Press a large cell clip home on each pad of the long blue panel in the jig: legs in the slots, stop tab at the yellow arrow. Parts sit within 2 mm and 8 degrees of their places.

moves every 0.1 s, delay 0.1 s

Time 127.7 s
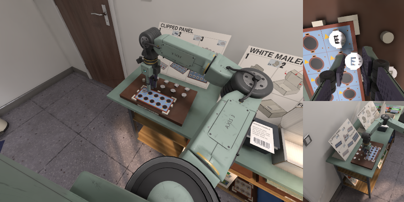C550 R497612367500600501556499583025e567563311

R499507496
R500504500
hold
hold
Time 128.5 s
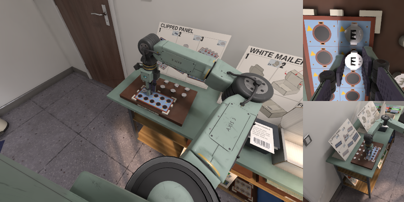C550 R496616365500600500548500588024e568565310

R500503500500500500506
hold
hold
R500500500
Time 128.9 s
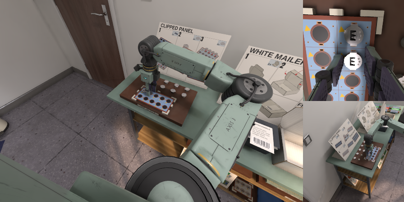C550 R496617365500600500547500588034e568565310

R500496500
R500492500
R499493500
hold
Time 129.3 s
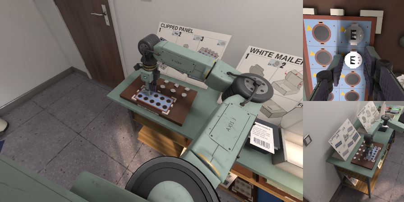C550 R496614365500600500547500588031e568564310

hold
R501500500500500500478
hold
R500500500
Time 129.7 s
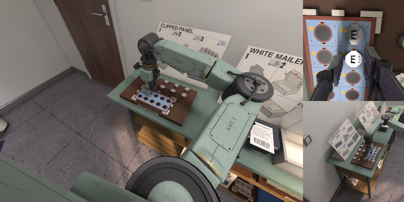C550 R496614365500600500547500588027e568564310

hold
hold
hold
R500501500
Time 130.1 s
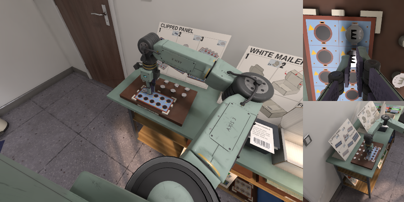C550 R496614365500600500547500588007e568564310

R501504500
R501508501
R501510501
R500510500
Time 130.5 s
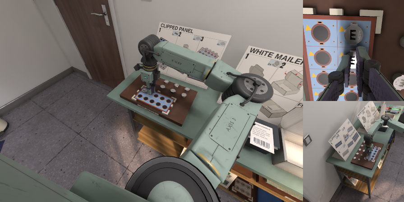C550 R497616365500600500547500588008e568565311

R500511500
R500511500
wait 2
R500500500
R502490500499499500526
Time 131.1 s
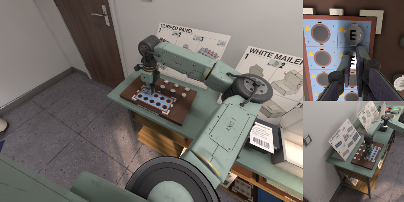C550 R497616365500600500547500588008e568565310

R511484499500492500500
R524484498500483500500
R539491497500472500500
R549497496500464500500e525501470
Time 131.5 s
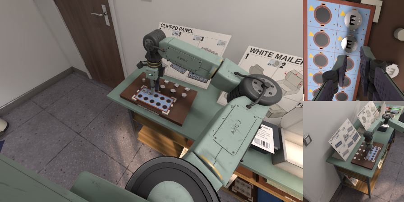C550 R507610364500600500524500597028e573564305

R552500495499461500500e524495467
R553500495499461500500
R554500495500461500500
R552501495500462500500e517496468
